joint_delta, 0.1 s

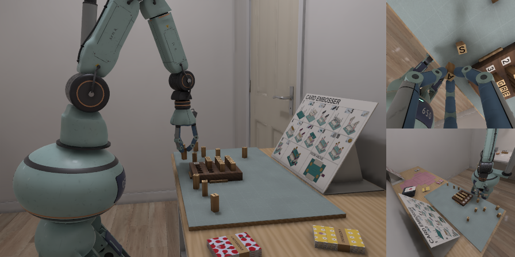R joints -22 14 137 -9 21 94, 282 120 85, 0 0 -100, 43 -90 0, 16, tips 0 -16 146, 14 8 146, -14 8 147. Torso joints 269. Base. Camera 189 -1007 364, 11 98 -18, 99 -12 -3

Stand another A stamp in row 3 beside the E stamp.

R523457491522550319486t500503499i494498497m506497497 B500500500
